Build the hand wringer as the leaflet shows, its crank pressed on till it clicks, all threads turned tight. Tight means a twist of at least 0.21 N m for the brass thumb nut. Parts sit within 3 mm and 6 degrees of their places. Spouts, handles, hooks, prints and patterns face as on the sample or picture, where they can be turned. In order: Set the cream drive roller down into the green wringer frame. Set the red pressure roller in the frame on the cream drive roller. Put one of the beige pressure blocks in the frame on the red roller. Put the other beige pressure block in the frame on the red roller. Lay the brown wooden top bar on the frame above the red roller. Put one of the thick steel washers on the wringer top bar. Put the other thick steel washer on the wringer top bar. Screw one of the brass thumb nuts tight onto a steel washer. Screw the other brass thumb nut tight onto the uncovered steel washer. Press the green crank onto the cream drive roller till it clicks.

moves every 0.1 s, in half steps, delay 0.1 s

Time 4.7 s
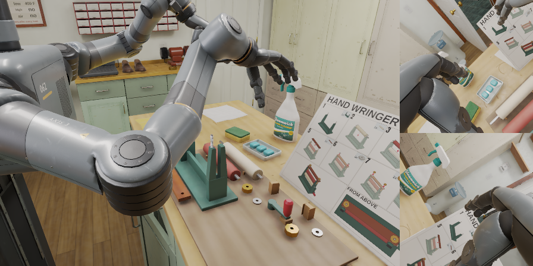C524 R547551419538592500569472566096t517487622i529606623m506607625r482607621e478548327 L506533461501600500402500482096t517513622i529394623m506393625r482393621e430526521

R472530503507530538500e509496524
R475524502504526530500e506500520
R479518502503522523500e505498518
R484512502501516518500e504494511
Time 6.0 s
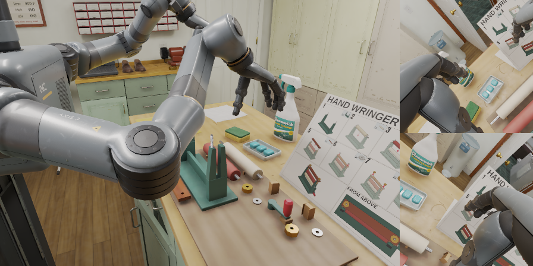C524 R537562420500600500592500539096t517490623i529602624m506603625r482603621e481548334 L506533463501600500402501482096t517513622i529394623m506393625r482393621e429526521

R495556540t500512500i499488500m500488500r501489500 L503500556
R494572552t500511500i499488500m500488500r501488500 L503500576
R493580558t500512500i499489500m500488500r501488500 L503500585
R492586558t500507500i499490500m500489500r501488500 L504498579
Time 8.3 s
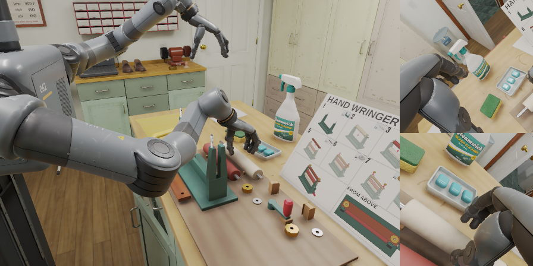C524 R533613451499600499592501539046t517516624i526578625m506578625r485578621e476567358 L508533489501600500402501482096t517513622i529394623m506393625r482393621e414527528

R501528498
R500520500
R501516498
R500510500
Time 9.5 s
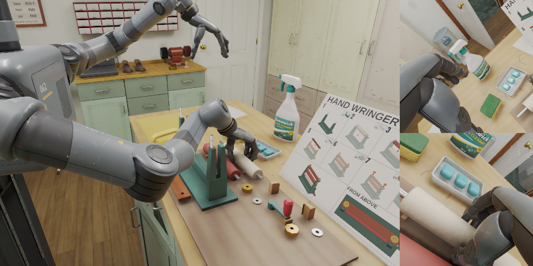C524 R533618450499600499592501539039t517519624i526574625m506574625r485574621e475569358 L508533489501600500402501482096t517513622i529394623m506393625r482393621e414527528

Rt502523494i499487497m500494498r500496499
Rt504537487i498479495m500490497r500494498
Rt504540484i498477493m500488496r501493498
Rt504540484i498475493m500486496
hold
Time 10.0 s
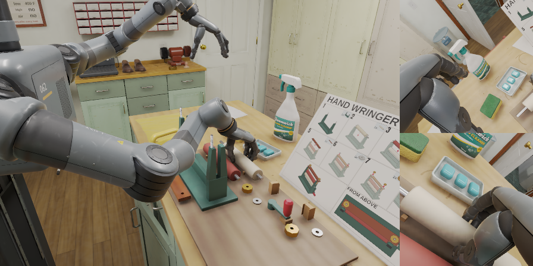C524 R533618450499600499592501539035t517522623i526573625m506574625r485573621e475569358 L508533489501600500402501482096t517513622i529394623m506393625r482393621e414527528

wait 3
R500486500
R498472499e508484497
R495444498
R490418493
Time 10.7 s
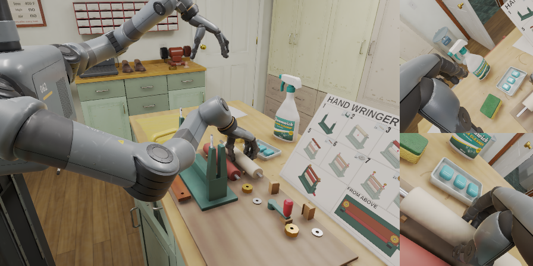C524 R533615450499600499592502539035t517522623i526573625m506573625r485573621e476566357 L508533489501600500402500482096t517513622i529394623m506393625r482393621e414526528

R477400487
R467396481
R463394479e515466476
R464394477e514464478 L498498499
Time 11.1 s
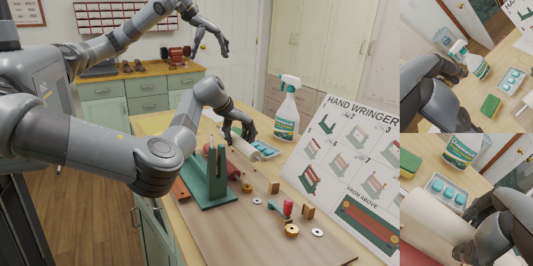C524 R529598448499600499592501539035t517522623i526573625m506573625r485573621e478563354 L508533489501600500402500482096t517513622i529394623m506393625r482393621e414526528

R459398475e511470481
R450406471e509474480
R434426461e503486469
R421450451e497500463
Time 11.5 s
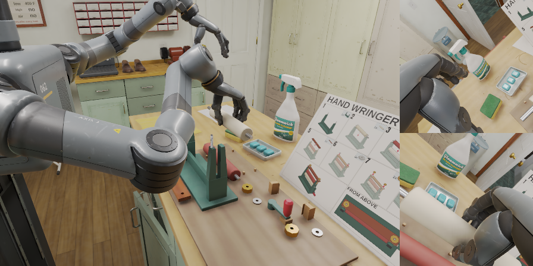C524 R520577443500600499592501539035t517522623i526573625m506573625r485573621e480556349 L508533489501600500402500482096t517513622i529394623m506393625r482393621e414527528

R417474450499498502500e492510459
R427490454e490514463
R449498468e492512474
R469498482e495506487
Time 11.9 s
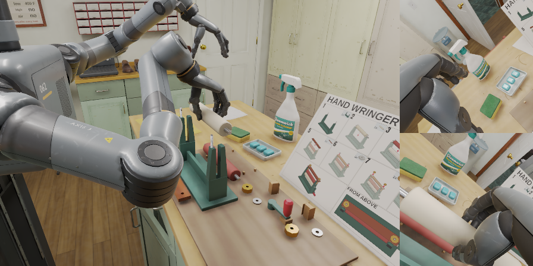C524 R502570432500600499592501540035t517522624i526573625m506573625r485573621e479559339 L508533489501600500402501482096t517513622i529394623m506393625r482393621e414526528

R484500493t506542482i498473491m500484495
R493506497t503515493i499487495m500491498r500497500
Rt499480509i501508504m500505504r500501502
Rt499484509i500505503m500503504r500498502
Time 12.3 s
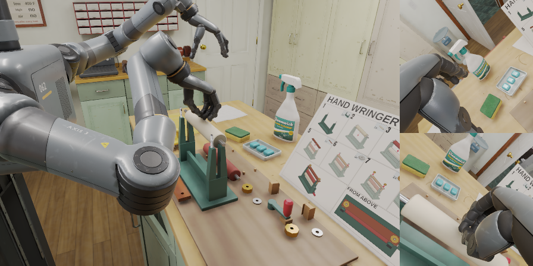C524 R499570430499600499592501540000t518551614i525557621m506557620r486566619e478559338 L508533489501600500402501482096t517513622i529394623m506393625r482393621e414526528

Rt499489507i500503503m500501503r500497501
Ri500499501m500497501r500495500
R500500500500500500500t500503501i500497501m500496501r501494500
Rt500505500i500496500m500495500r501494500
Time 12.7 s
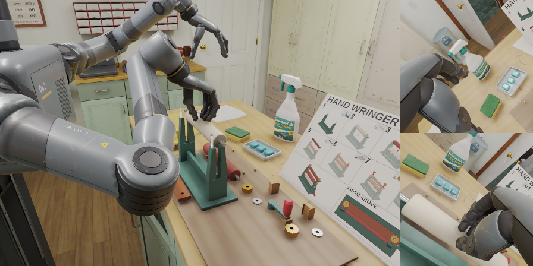C524 R499569430499600499592501540007t517536624i525560624m506560625r486563621e478559338 L508533489501600500402501482096t517513622i529394623m506393625r482393621e414526528

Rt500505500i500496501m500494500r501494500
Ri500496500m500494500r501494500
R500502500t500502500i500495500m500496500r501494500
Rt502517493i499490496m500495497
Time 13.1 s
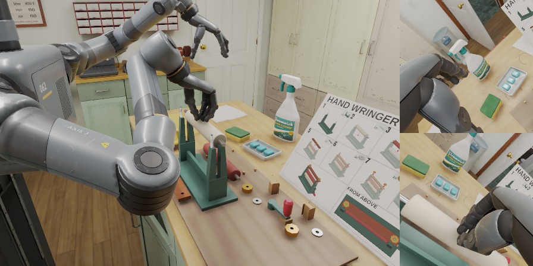C524 R499569430500600499592501540000t517541624i524555625m506553625r487556621e478559338 L508533489501600500402501482096t517513622i529394623m506393625r482393621e414526528

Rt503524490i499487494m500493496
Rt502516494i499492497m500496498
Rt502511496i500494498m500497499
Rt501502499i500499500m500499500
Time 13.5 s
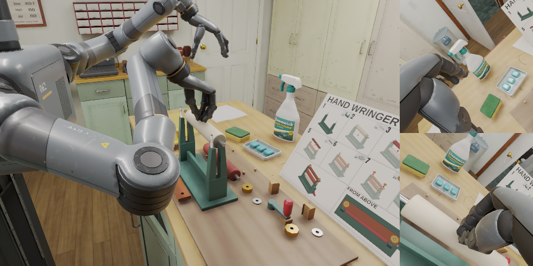C524 R499569430499600499592501540000t516544623i524552624m506551624r487552621e478559338 L508533489501600500402501482096t517513622i529394623m506393625r482393621e414526528

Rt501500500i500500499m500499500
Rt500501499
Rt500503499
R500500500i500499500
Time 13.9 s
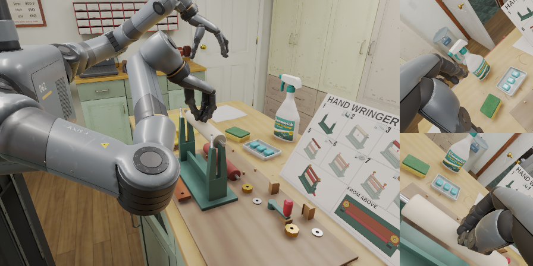C524 R499569430499600499592501540000t516542623i524553624m506551625r487552621e478559338 L508533489501600500402501482096t517513622i529394623m506393625r482393621e414526528

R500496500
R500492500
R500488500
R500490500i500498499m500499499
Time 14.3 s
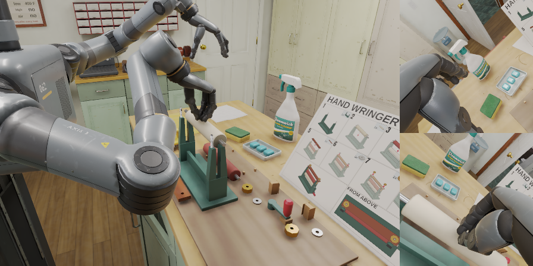C524 R499569430499600499592501540000t516543623i524554625m506551625r487552621e478559338 L508533489501600500402501482096t517513622i529394623m506393625r482393621e414526528

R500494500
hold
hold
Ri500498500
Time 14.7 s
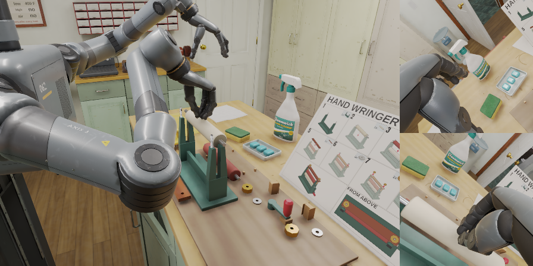C524 R499567430499600499592501540000t516543623i524554624m506551624r487552621e479558339 L508533489501600500402501482096t517513622i529394623m506393625r482393621e414526528

hold
Rt500502499m500499500
R504500502t500493501i501507501m500509501r499509501
R509500504t500477501i502519501m500520502r498522501
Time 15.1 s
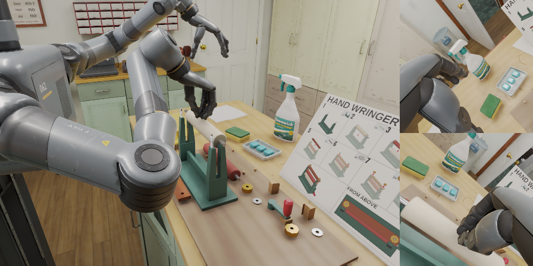C524 R499567430499600499592501540000t516542623i524554625m506552625r487552621e479558339 L508533489501600500402501482096t517513622i529394623m506393625r482393621e414526528

R511500505500502500500t500468500i503528500m500530500r498526500
R508500506i502523499m500521499r498523499
R505500504t501486499m500513498
R502500501
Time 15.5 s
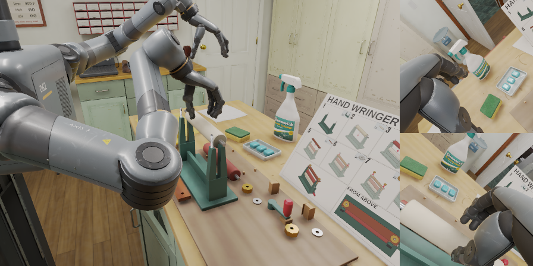C524 R501567431499600499592501539048t516514624i526579625m506579625r485578622e479558340 L508533489501600500402501482096t517513622i529394623m506393625r482393621e414526528

Rm500503500
hold
hold
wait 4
R500512500t500505500i500497500m500497500r500497500
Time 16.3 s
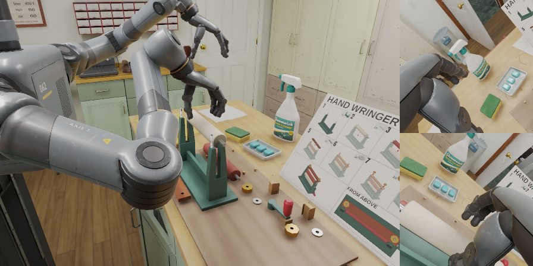C524 R501567431499600499592501539059t517509623i527584625m506584625r484584621e479558340 L508533489501600500402501482096t517513622i529394623m506393625r482393621e414526528

R500526500t500506500i500495500m500495500r500495500
R500534500m500495500
R500534500t500509500i500495500r500497500
R500532500t500501500i500498500
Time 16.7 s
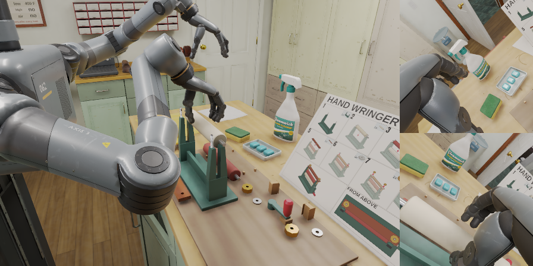C524 R501572431499600499592501539049t517514623i527580625m506580625r484580621e478560339 L508533489501600500402501482096t517513622i529394623m506393625r482393621e414526528

R500526500t500506499i500495499m500497499
Rt500497500i500501500m500499500
R500504500
Rm500501500
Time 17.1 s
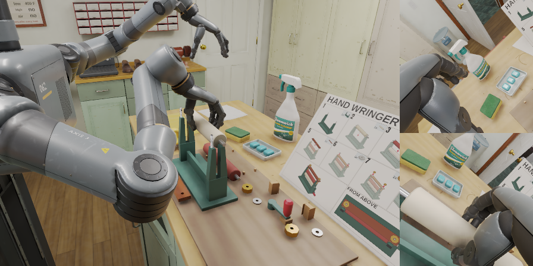C524 R501577431499600499592501539043t517517623i526577625m506578624r485579621e477562338 L508533489501600500402501482096t517513622i529394623m506393625r482393621e414526528

Rm500501500
Rt500503500i500497500m500497500r500497500
Rt500505500i500495500m500495500r500495500
Rt500505500i500495500r500495500
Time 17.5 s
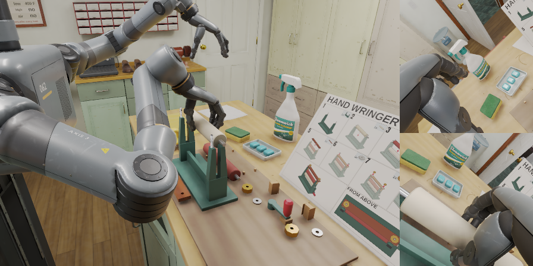C524 R501578431499600499592501539044t517517623i526577625m506577624r485577621e477562338 L508533489501600500402501482096t517513622i529394623m506393625r482393621e414526528

Rt500504500i500495500m500495500r501494500
Rt500506499i500496499m500498499r501494500
Rt502523495i499488497m500494498r500496499
Rt504538487i498481494m500491497r500494498
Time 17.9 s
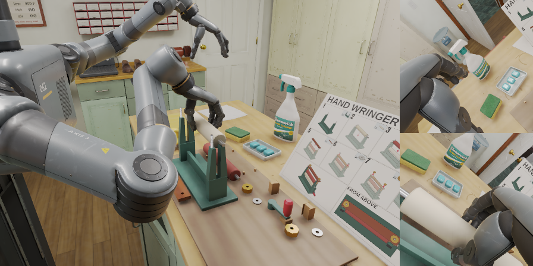C524 R501578431499600499592501539038t517519624i526573625m506573624r485572622e477562338 L508533489501600500402501482096t517513622i529394623m506393625r482393621e414526528

Rt504541484i498479494m500489497r501493498
Rt504542483i498477493m500488496r500494498
Rt504541484m500487497
Ri498476493
hold
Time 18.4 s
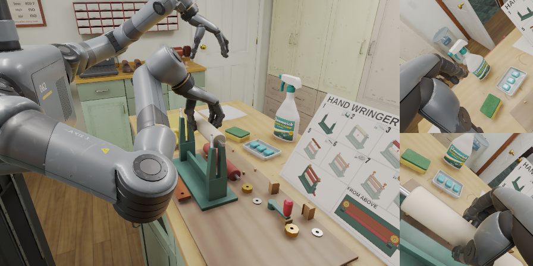C524 R501578431499600499592501539035t517521623i526572624m506573624r485572621e477562338 L508533489501600500402501482096t517513622i529394623m506393625r482393621e414526528

hold
R495492498
R489488495500498500500
R485488493
R484492493500498500500
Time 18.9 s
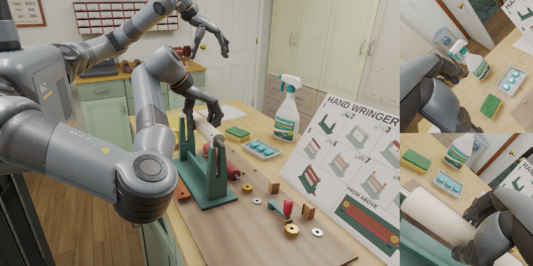C524 R500577431499600499592501540035t517521624i526572624m506572625r485572621e477562337 L508533489501600500402500482096t517513622i529394623m506393625r482393621e414526528

R487492494
hold
R498496499
hold
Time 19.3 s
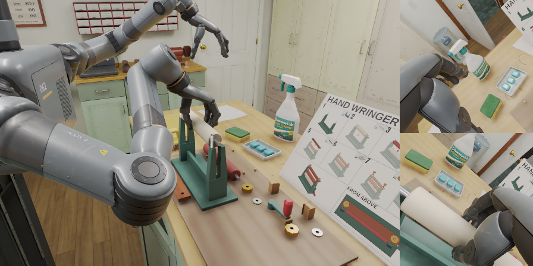C524 R498576430499600499592501540035t517521624i526572624m506572625r485572621e476562337 L508533489501600500402501482096t517513622i529394623m506393625r482393621e414526528

hold
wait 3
R497494501
hold
hold
